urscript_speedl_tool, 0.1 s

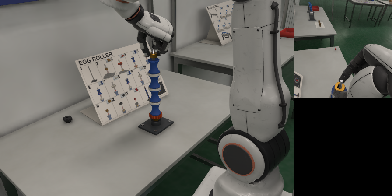R 12 294 973, -9 90 42, 98 0 21, 11, tips 23 43 176, 23 86 178, 10 64 89, -14 61 79, -31 59 72. Base. Camera 617, -2 44 90, 100 5 0

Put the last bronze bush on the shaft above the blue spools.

speedl(in_tool([-0.012, 0.004, 0.026, 0.00, 0.00, 0.00]), a=5)
rq_move(255)
set_thumb([0.000, 0.000, 0.000])
set_index([0.000, 0.000, 0.000])
set_middle([0.000, 0.000, 0.000])
set_ring([0.000, 0.000, 0.000])
set_little([0.000, 0.000, 0.000])
set_base([0.000, 0.000, 0.00])
